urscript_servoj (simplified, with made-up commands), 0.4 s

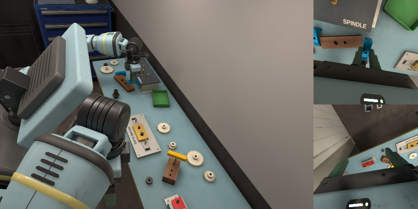R joints 4 138 69 105 -42 102 -120, 377 -210 309, 0 0 -100, 0 100 0, 110. L joints 150 68 -109 90 -80 97 32, 511 469 100, 0 1 -100, 19 -98 -1, 20. Torso joints 332. Base. Camera 390 -459 777, 22 71 -67, 98 -19 11
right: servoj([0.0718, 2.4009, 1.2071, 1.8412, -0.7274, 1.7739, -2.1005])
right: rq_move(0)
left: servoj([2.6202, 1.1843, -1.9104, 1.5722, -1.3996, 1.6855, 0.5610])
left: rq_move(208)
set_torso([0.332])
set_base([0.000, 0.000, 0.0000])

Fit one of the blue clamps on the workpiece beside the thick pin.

right: servoj([0.0743, 2.4019, 1.2087, 1.8375, -0.7258, 1.7772, -2.1012])
left: servoj([2.6281, 1.0531, -1.8973, 1.6875, -1.3254, 1.6548, 0.4399])
left: rq_move(254)
set_torso([0.331])
